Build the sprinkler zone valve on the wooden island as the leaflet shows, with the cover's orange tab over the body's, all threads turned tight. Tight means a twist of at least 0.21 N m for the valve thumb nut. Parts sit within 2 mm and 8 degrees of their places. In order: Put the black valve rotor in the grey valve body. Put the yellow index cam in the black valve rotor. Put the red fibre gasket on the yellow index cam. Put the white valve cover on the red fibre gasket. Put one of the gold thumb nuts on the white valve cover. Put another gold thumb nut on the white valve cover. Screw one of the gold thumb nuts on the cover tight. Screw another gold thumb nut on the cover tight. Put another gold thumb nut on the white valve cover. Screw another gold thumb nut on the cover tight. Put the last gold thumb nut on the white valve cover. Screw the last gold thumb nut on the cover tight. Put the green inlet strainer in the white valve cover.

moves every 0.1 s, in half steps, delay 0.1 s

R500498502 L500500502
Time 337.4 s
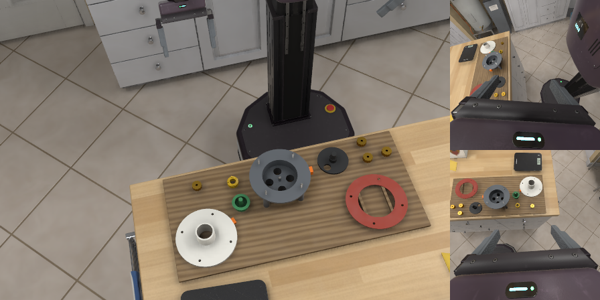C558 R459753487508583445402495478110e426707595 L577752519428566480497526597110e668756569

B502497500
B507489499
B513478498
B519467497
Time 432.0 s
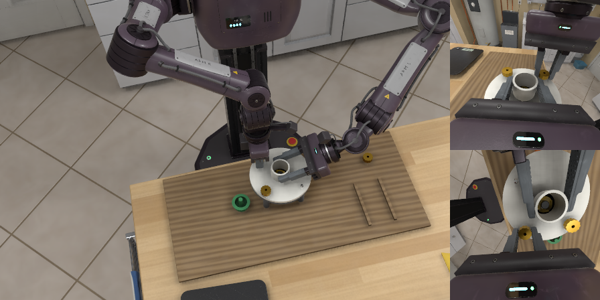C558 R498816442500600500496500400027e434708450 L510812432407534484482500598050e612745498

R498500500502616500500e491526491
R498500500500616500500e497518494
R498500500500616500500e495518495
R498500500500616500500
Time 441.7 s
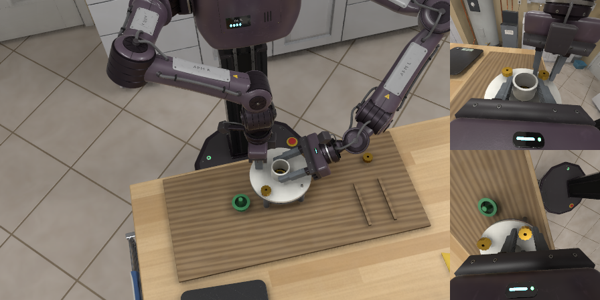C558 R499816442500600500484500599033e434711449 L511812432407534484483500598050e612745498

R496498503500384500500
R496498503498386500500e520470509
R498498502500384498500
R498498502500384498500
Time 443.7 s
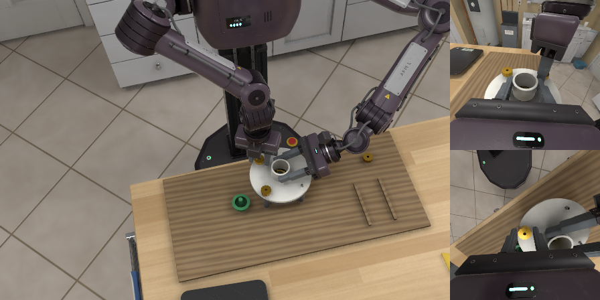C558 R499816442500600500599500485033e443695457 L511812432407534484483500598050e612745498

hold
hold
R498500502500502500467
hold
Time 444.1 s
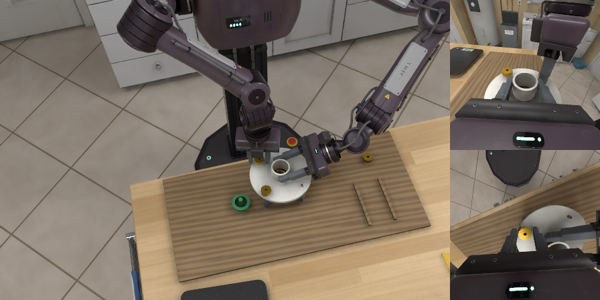C558 R499816442500600500599500489033e443695457 L511812432407534484483500598050e612745498

hold
hold
R498498502500508500500
R498498502500548500500
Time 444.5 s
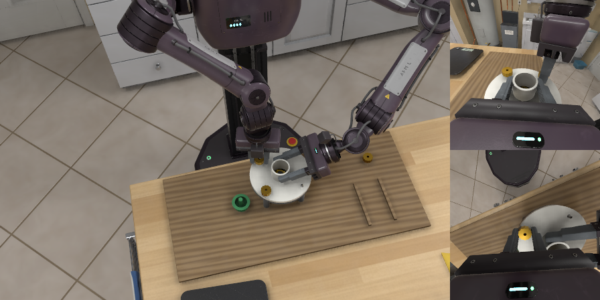C558 R499816442500600500599500488027e444695457 L511812432407534484483500598050e612745498

R498498500500594500500
R498498500500612500500
R498498500500616500500
R498498502500616500500e484528486
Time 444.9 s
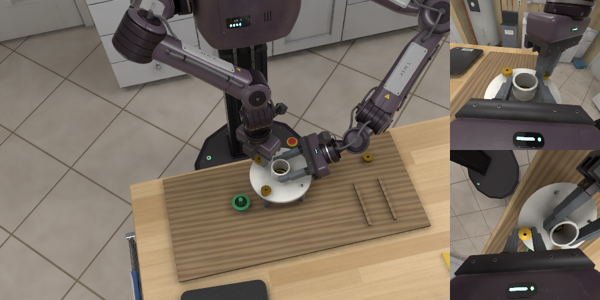C558 R499816442500600500568500427027e440700454 L511812432407534484483500598050e612745498

R498498502500616500500
R498498502500616500500
R498498500500616500500
R498498500500616500500e488528490
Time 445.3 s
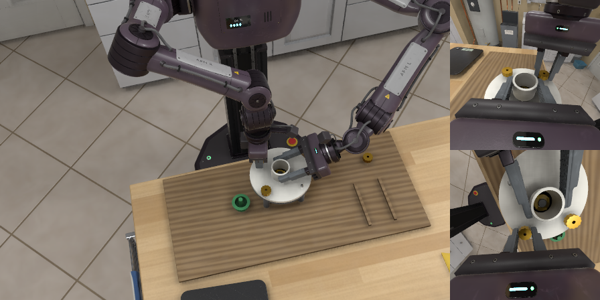C558 R499816442500600500485500401027e436707451 L511812432407534484483500598050e612745498

R498498502500616500500
R498498502500616500500
R498498502500616500500
R498498502500616500500e491526493
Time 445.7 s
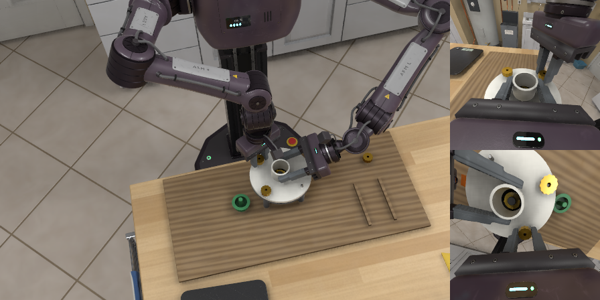C558 R499816442500600500413500450027e433713449 L511812432407534484483500598050e612745498

R498498502500616500500
R498498502500616500500
R498498502500616500500e504502499
R498500502500616500500
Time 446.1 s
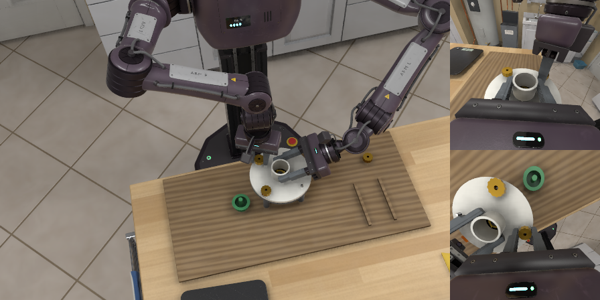C558 R499816442500600500407500537027e430720447 L511812432407534484483500598050e612745498

R498500502500616500500e502502500
R498500502500616500500e502498500
R498500502500616500500e504502499
R498500502500616500500e502500500
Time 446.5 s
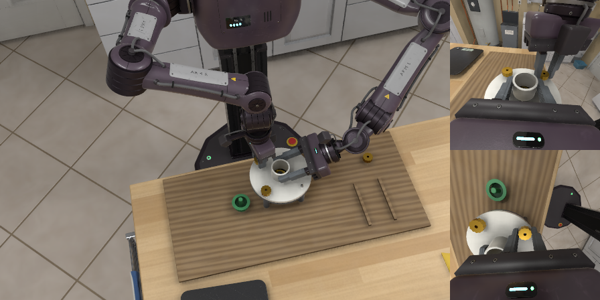C558 R499816442500600500482500598027e430719447 L511812432407534484482500598050e612745498

R498500502502616500500
R498500502502616500500e504502499
R498500502500608500510
R498500502500566500506e498506498
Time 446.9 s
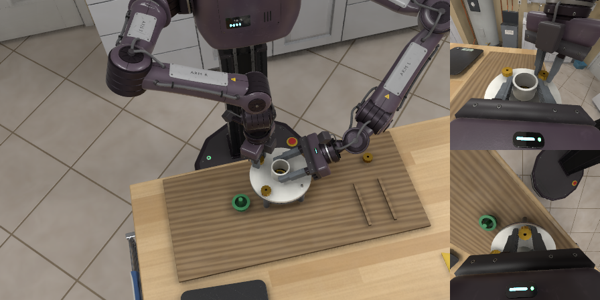C558 R499816442500600500563500577027e430720447 L511812432407534484482500598050e612745498

hold
hold
hold
R498498502500500500500
hold
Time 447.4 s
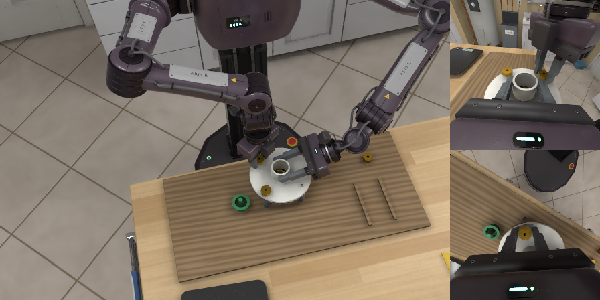C558 R499816442500600500570500571033e430720447 L511812432407534484482500598050e612745498

hold
R498498502500450500500
R496498503500400500500e511476504
R498498502500386498500
R498498502500384498500
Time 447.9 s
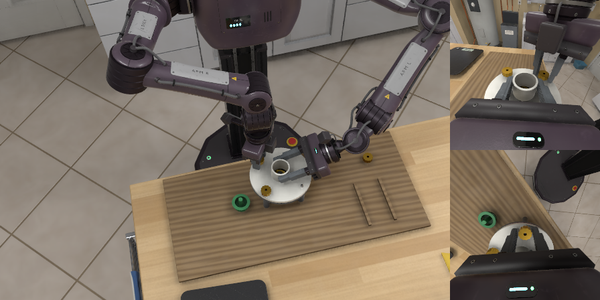C558 R499816442500600500529500596033e431717448 L511812432407534484482500598050e612745498

R496498503500384500500e515472506
R496498503498384500500
R498500502498384498500
R498500502500384500500e518472510
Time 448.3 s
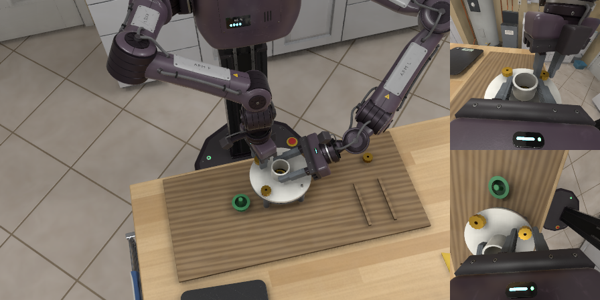C558 R499816442500600500443500582033e434711449 L511812432407534484482500598050e612745498

R498498502500384500500
R498498502500384500500e520470511
R498498502500384498500
R498498502500384498500
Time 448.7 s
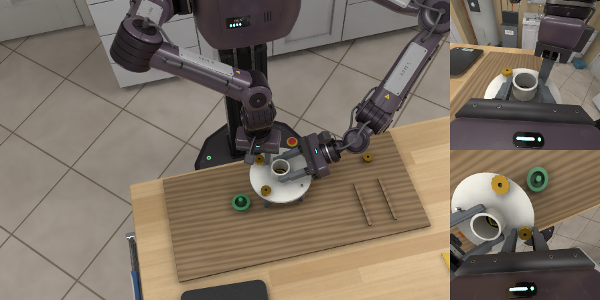C558 R499816442500600500400500495033e438703452 L511812432407534484483500598050e612745498

R496498503498386500500e511488506
R496498501498384500500e507494503
R498498502500384498500e502500500
R498498502500384498500e500504498
